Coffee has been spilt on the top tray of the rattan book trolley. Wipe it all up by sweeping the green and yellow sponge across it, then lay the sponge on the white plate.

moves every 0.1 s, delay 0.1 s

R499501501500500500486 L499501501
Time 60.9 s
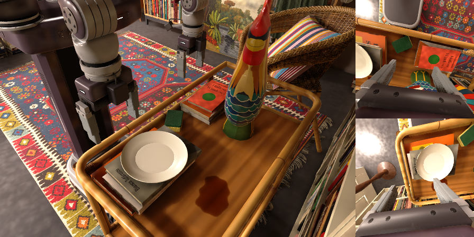C541 R467586343499600500564500577094e434477374 L515601434501600500564500576094e494480451

R502502507500502500500 L501498503500499500500
R507505516501506500500 L505493507500498500500
R513509530503511501500 L511485514500495500500
R518512543504516501500 L516478521500493500500
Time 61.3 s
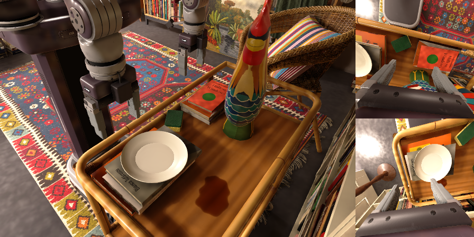C541 R469587347499600501568500573080e435477375 L516599436500600500563500578094e494479452

R521514551505519502500 L519473525500492500500
R523515553505520502500 L520471526500491500500
R523516553505520501500 L521470526500490500500
R523516553506520501500 L521470527500490500500
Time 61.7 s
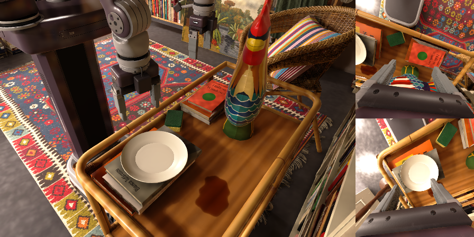C541 R478592367497600507585499552080e442480382 L524587446500600499553500585094e493472462

R523516554506521501500 L521470527501491500500
R524515554506521501500 L522470527501491500500
R524515553506520500500 L522469527501491500500
R524515553506520501500 L521469527501491500500
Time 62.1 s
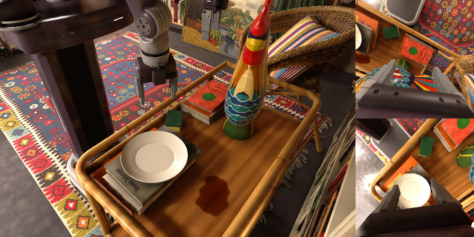C541 R488599389498599515597498525080e451485392 L533574458500600499541501591094e491465471

R523515552505520501500 L520471526501491500500
R523515551505520501500 L520472525500491500500
R520513544505517500500 L517477521500492500500
R515509533504513500500 L511483515501495500500
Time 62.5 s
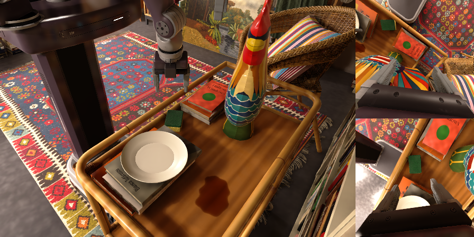C541 R497605411501598521600500497080e458491402 L542562468500600499529501596094e489461477

R508505519503508500500 L505491508501497500500
R503502508
L499500500
hold
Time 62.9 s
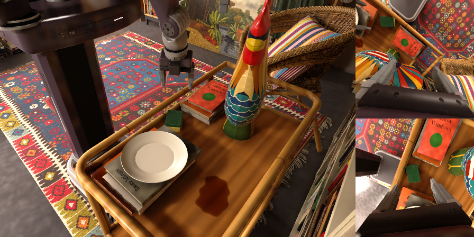C541 R501607418502597524599501487080e460494407 L544559471500600500525500597094e489460479

hold
hold
hold
R498501499 L497501500
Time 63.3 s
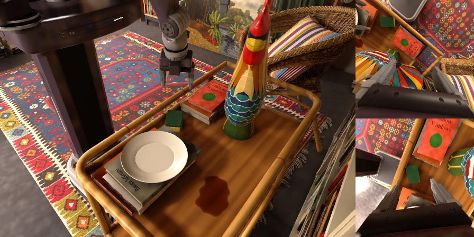C541 R501607418503597524599500487080e460494407 L544559472500600500525500597094e489460479

hold
R498501500
hold
hold
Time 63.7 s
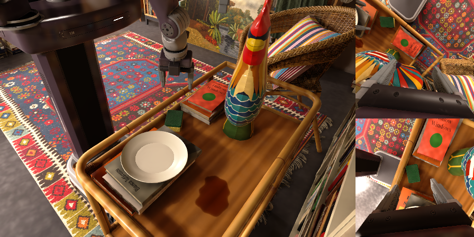C541 R501607417503597524599500487080e460494406 L544559472500600500525500597094e489460479

R499502500 L499501500
R499505500e499503500 L499505500e499505500
R499512500e498510500 L498512500e499511500
R498519500e498517500 L498519500e499518500
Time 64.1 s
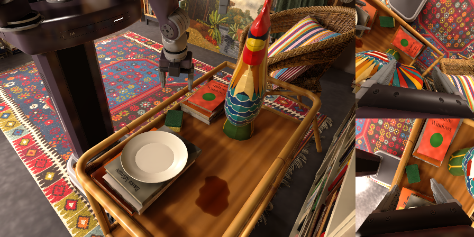C541 R501608417503597524599500487080e460495406 L544560472500600500525500597094e489461479

R499525500e500522500 L499525500e500523500
R499530500e501526500 L499530500e502526500
R499529499e501525500 L499528500e501525500
R499525499500500499500e499522500 L498525500e500523500
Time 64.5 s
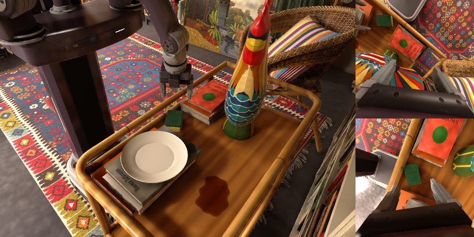C541 R500619418502597524599501487080e461505406 L544571472500600500525500597094e490470479

R499522500e499520500 L498521499e498522500
R499523500e499521500 L498522499e499522500
R499522500e499521500 L499522500e499522500
R499523500e499521500 L499524500e500523500
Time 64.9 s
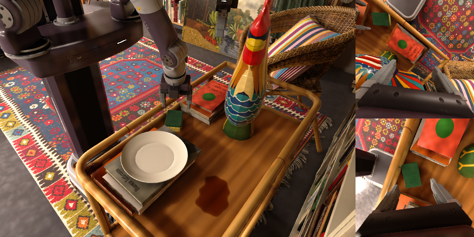C541 R500629417503597524599500487080e461514406 L544581471500600500525500597094e490480479

R499521500e499519500 L499521500e498522500
R499516500e498515500 L498515500e496519501
R499508500 L498507500
hold
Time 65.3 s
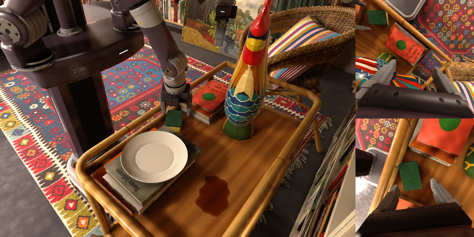C541 R501636417503597524599500487080e460523406 L544588471500600500525500597094e489489479

hold
L499502500
hold
hold
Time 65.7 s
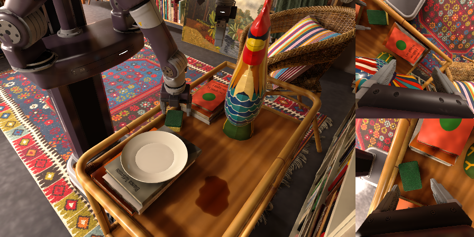C541 R501636417503597524599500487080e460523406 L544588471500600500525500597094e489490479

R497508501500499500500
R496516503
R495522504500499500500
R496523505500499500500
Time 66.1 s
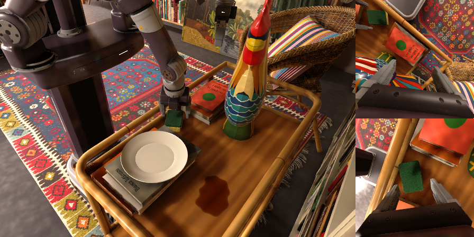C541 R500640418503597524599500488080e461526407 L544588471500600500525500597094e489490479

R496521504500499500500
R497518503
R497516502
R498515502
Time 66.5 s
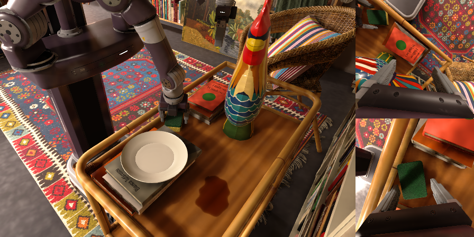C541 R498649420502597524599501490080e463532408 L544588471500600500525500597094e489490479

R499510502
hold
R499501500
R498501500500500500465
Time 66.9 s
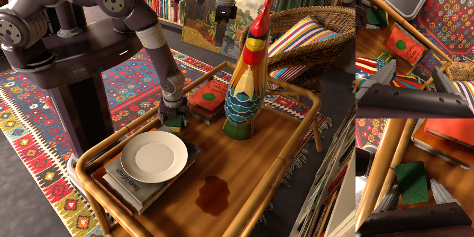C541 R498652420502597524599500489080e464536408 L544588471500600500525500597094e489490479

hold
hold
R499501500
hold
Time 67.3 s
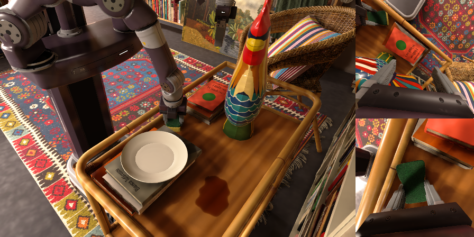C541 R498652420502597524599500489048e464535408 L544588471500600500525500597094e489490479

R501496498500500500497
R502489496500500499497
R504479494
R505470492500500500500
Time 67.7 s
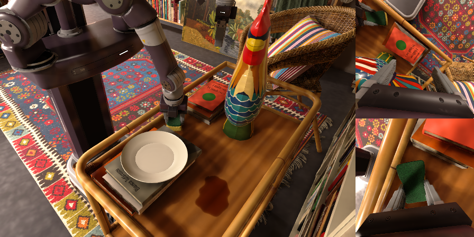C541 R499648419503597524599500489048e463534408 L544588471500600500525500597094e489490479

R506465492
R505464493
R503470495
R501479496
